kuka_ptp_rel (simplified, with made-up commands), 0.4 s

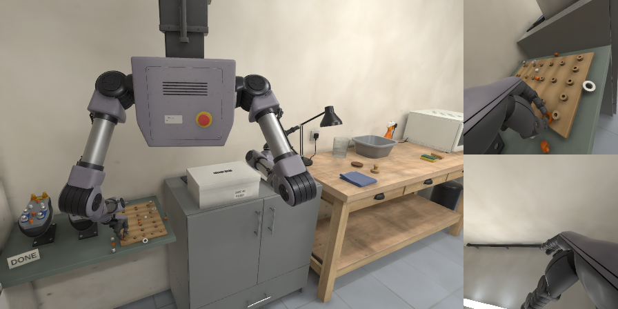R joints -46 18 139 42 64 -153, 237 -423 567, 2 -73 68, 82 40 41, 96, tips 15 -12 123, 26 105 124, 5 106 125, -16 106 122, -40 102 103. L joints -37 14 98 31 -26 -27, 212 321 28, 1 0 -100, -96 26 -1, 0, tips 15 -36 123, 21 -56 124, 5 -43 67, -11 -40 59, -27 -39 54. Torso joints 658. Base. Camera -862 -35 813, 93 -12 -34, -12 -99 3

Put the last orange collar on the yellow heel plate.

R: PTP_REL {A1 0.04, A2 -0.17, A3 -0.05, A4 -0.14, A5 -0.08, A6 0.12}
L: PTP_REL {A1 -1.94, A2 1.05, A3 3.76, A4 -2.02, A5 -1.75, A6 3.52}
L: SET_thumb({thumb_x -0.2, thumb_y -2.5, thumb_z -1.1})
L: SET_index({index_x 0.0, index_y 2.1, index_z -1.0})
L: SET_middle({middle_x 0.0, middle_y -0.5, middle_z -1.9})
L: SET_ring({ring_x -0.1, ring_y -1.2, ring_z -2.0})
L: SET_little({little_x -0.3, little_y -1.1, little_z -2.3})
